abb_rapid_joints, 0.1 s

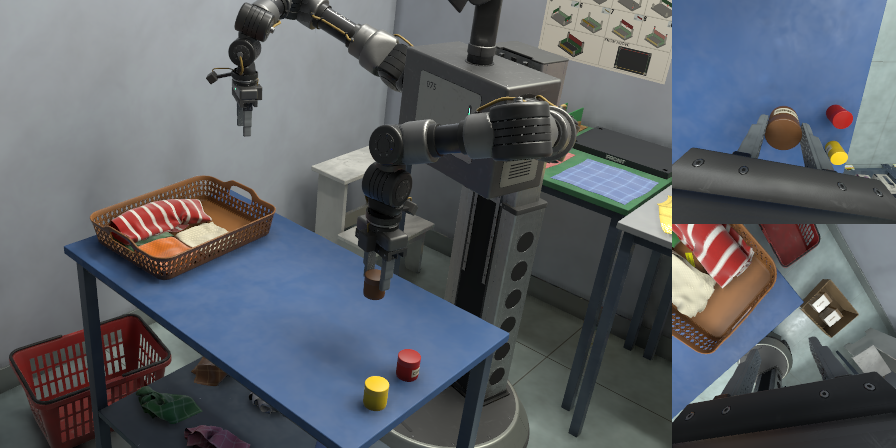R joints 134 60 -131 114 -81 18 -27, 437 -450 213, 0 0 -100, -26 -97 0, 68. L joints 114 34 -120 111 -68 13 -16, 501 259 147, 0 0 -100, 1 100 0, 44. Torso joints 704. Base. Camera 1326 1271 947, -51 -72 -47, -83 55 7
T_ROB_R: MoveAbsJ [134.0,60.0,-130.6,114.0,-81.0,18.1,-27.0], vmax, fine, tool0;
T_ROB_R: g_MoveTo 67.5;
T_ROB_L: MoveAbsJ [114.2,33.6,-120.3,110.7,-67.8,13.0,-16.1], vmax, fine, tool0;
T_ROB_L: g_MoveTo 43.9;
Set_torso [703.6];
Set_base [0.0,0.0,0.0];

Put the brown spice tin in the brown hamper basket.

T_ROB_R: MoveAbsJ [134.1,60.1,-130.6,114.1,-81.0,18.1,-27.0], vmax, fine, tool0;
T_ROB_L: MoveAbsJ [114.3,33.5,-120.2,110.7,-67.9,13.1,-15.9], vmax, fine, tool0;
T_ROB_L: g_MoveTo 38.1;
Set_base [-0.2,0.0,-6.6];
